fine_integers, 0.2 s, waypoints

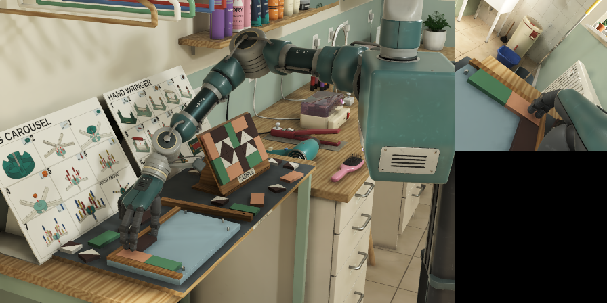R 570 -26 927, 5 14 -99, 36 92 15, 79, tips 16 -1 124, 24 93 126, 7 94 126, -10 40 63, -22 40 56. Base. Camera 246 1249 1609, 10 -93 -34, -99 -11 1
57010,-2588,92697,5740,30589,2259,7911,1558,-77,12419,2381,9295,12558,658,9373,12559,-1001,4040,6251,-2212,4045,5557,0,0,0

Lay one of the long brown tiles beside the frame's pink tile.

57183,-2167,92726,5733,30556,2210,7726,1541,113,12501,2377,9316,12556,652,9436,12556,-1000,4041,6345,-2155,3935,5843,-25,-23,-2
